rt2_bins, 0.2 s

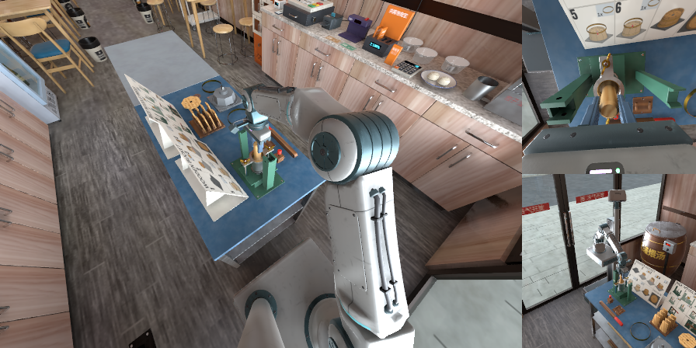R 211 601 981, 0 0 -100, -3 100 0, 31. Base. Head 56 59. Camera -38 207 1533, 29 43 -85, 83 -56 0

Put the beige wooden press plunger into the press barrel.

0 128 128 114 128 128 128 255 128 128 128 128 128
